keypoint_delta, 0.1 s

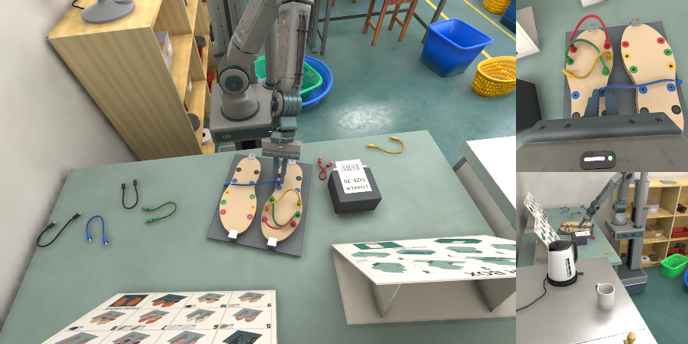R 15 651 421, -13 80 -58, -98 1 22, 10. Camera 1516, -6 82 57, 100 8 0

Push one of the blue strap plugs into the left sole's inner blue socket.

R500506500491500502510500498
